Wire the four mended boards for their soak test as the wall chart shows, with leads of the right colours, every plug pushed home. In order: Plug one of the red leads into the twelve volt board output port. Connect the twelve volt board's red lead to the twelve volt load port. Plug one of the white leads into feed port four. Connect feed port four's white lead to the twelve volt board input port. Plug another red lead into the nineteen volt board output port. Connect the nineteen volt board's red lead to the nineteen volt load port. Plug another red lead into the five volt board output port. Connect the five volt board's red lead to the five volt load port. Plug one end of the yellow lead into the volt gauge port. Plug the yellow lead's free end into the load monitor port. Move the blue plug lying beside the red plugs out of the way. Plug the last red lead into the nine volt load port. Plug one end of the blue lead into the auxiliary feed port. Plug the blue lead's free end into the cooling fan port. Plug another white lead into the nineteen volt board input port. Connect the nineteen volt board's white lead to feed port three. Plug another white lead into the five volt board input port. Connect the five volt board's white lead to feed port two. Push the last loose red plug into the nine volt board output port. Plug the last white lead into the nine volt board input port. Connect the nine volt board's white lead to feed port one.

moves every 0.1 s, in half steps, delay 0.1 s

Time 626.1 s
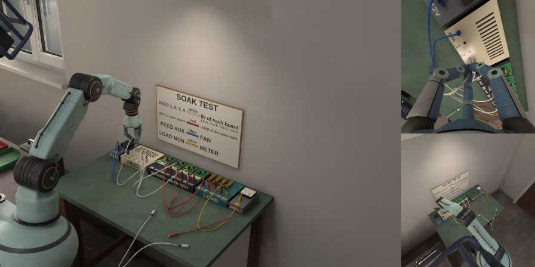C527 R425752711502600503600498493001t500493646i510506648m494504646e392653635

R503536501
R500512500500500500500
hold
R500498500500500500500
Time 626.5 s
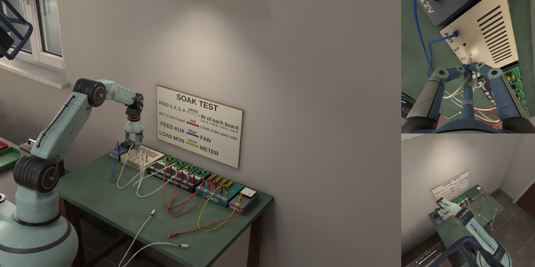C527 R425759712500600500600500491001t500493646i510506648m494504646e394660639

R500498500
R500500500t500501500m501499500
R501506502m502499499
R504514505m504498499
R504516505t500503499m505498498
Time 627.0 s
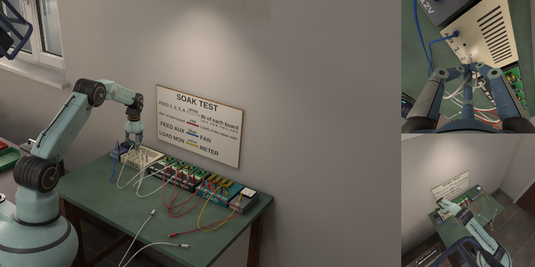C527 R425759712500600500600500491002t500493646i510506648m493503646e394660639

R501516502t500505498m507498497
Rt500506497m508498496
hold
R500500500
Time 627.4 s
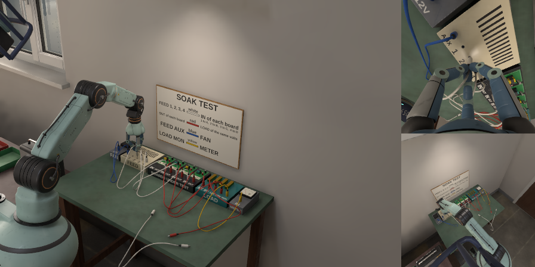C527 R426762712500600500600500491001t500493647i510506648m493503646e395662640

hold
hold
R499502498
R498504494
R498506494
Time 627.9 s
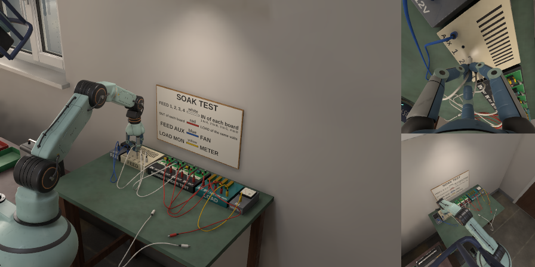C527 R426763712500600500600500491001t500493646i510506648m494503646e395662640

R500508496
R502510499
R502508499
R500504500
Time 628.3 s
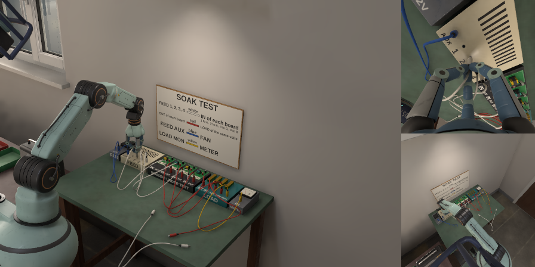C527 R426764711500600500600500491001t500493646i510506648m494503646e395662640

hold
R500504504
R501504506
R501504506
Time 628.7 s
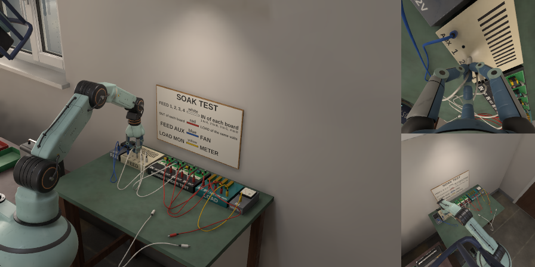C527 R426764712500600500600500491001t500493646i510506648m494503646e395662640

R501504506t500501499m502500499
Rt500502498m502500498
Rt500503498m503499498
Rt500505497m505499497
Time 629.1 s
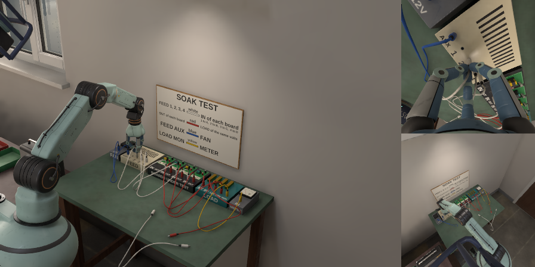C527 R426765713500600500600500491002t500492646i509505648m493503646e395663641

Rt500507497m507499497
R500504500t500508497m508499497
R500510500
R501514502
R500516500
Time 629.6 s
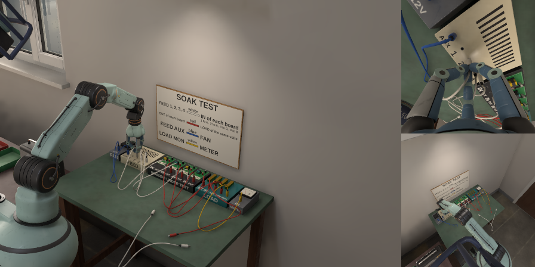C527 R426765713500600500600500491001t500494646i509506648m493504646e395663641

R500516500
Rt500500499m502498499
R500516500m503497499
R500518500m505497499
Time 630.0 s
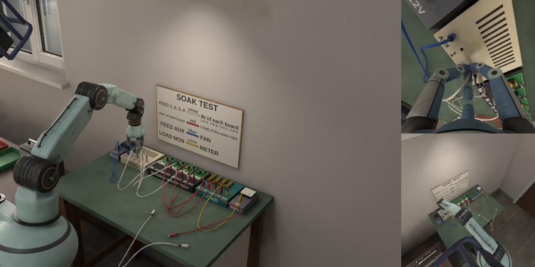C527 R426766713500600501600500491001t500493646i509506648m493503646e395664641

Rt500503499m507498498
R500516500t500506498m510499496
R500518500t500509497m512500495
hold
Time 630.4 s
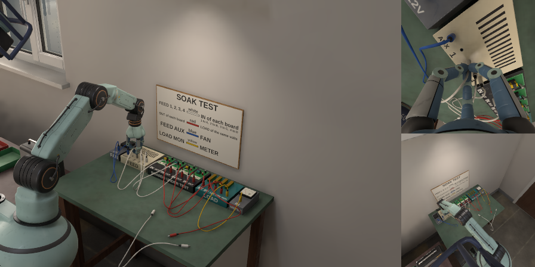C527 R426767713500600501600500491002t500491647i508505647m492502647e395664642

R500514500
R499516498
R499516498
hold
hold
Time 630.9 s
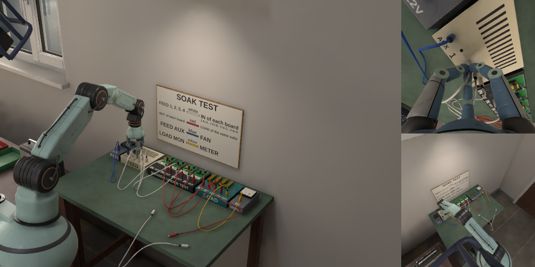C527 R426767713500600501600500491001t500493647i509506647m493503647e395665642

R499504498
R499494498
R500494500
hold
R500496500
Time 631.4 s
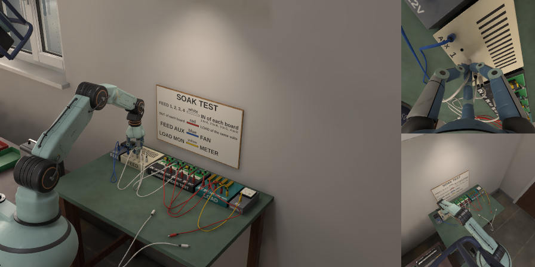C527 R426766713500600500600500491002t500493647i509506648m493504647e395664642

hold
Rt500491499i506503500m493504500
Rt500492499i506504500
Rt500492499i507504500
Rt500490500i508504500m492504500
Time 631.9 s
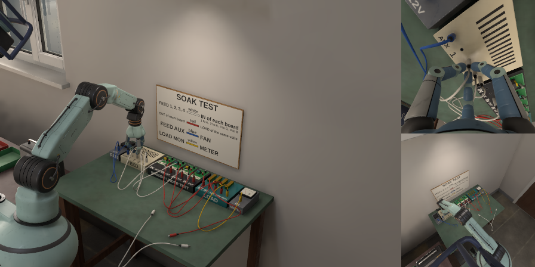C527 R426766713500600500600500491013t500486646i513509648m488507647e395664642

Rt500493501i508504500m496502500
Rt500496501i509505500
Ri510505501
Ri510505500
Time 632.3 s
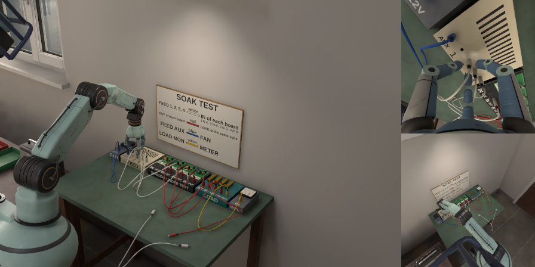C527 R426766713500600500600500491029t500479646i523514648m484509647e395664642

Ri510506500
Ri510506500
Ri511506500
Ri511506499
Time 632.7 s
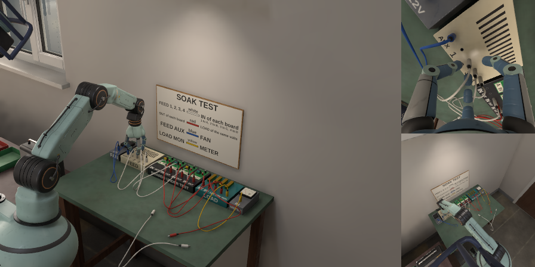C527 R426766713500600500600500491038t500479647i535520648m484509647e395664642

Ri510506499
R501496502i507504499
R507476510
R512452519500502500500
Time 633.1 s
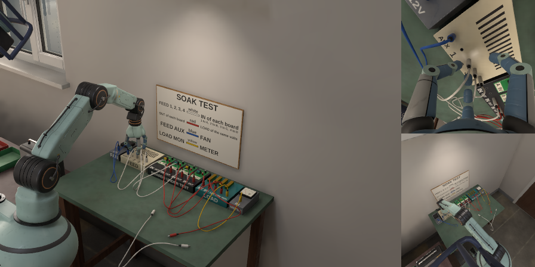C527 R426765713500600500600500491046t500479647i546526647m484509647e395664642

R515434520
R512424517
R501422502498500501500
R489426485
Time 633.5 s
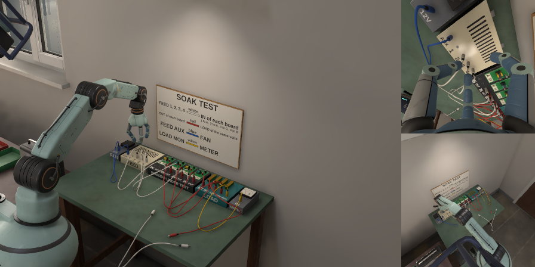C527 R429750717500600500600500490047t500479647i547527647m484509647e395663641

R483436475
R482452473500498500500
R488476483
hold
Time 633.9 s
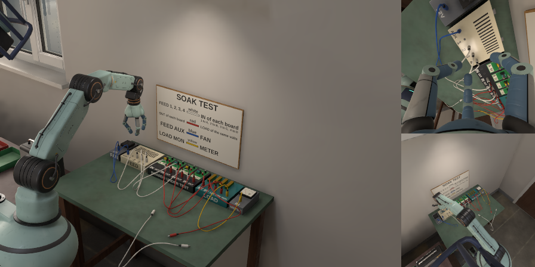C527 R425738712500600500600500491047t500479647i547527647m484509647e392654635

hold
hold
hold
B498495500
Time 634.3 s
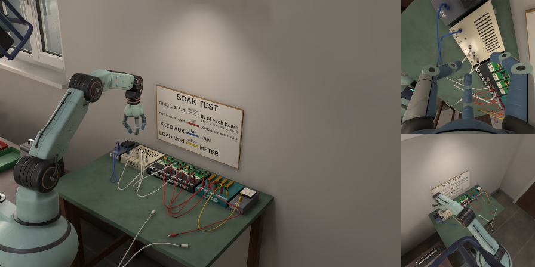C527 R425737712500600500600500491047t500479647i547527647m484509647e392653635

B495487500
B492480500
B490477500
B492480499
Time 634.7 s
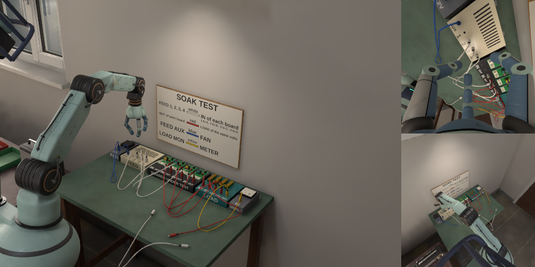C527 R429738706500600500600500491047t500479647i547527647m484509647e395653631

B496489499
hold
hold
hold
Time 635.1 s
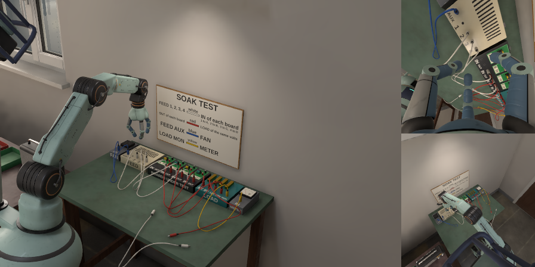C527 R432738702500600500600500491047t500479647i547527647m484509647e398653625

hold
hold
hold
hold
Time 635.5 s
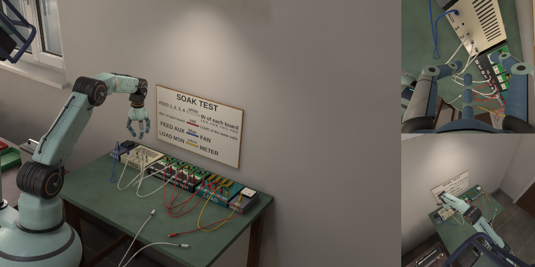C527 R432737702500600500600500491047t500479647i547527647m484509647e398653626

R514502472500482500500
R529504440500464500500
R538506421500454500500
R544508409500446500500
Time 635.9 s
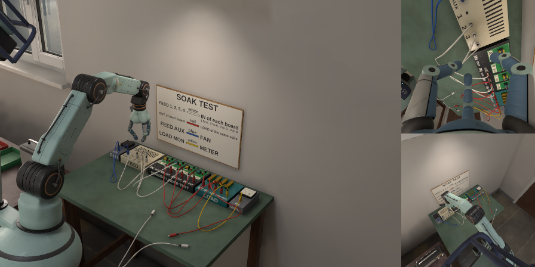C527 R436738694500600500600500509047t500479647i547527647m484509647e399649622

R545508407500444500500
R546506404497444499500
R546506404497446499500
R546508404498446501500
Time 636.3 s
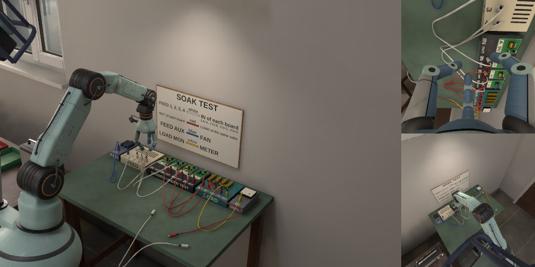C527 R445740673500600500587500549047t500479647i547527647m484509647e401640610

R546508404498446501500
R547508406499448498500
R548508405499448498500
R547508406497450499500
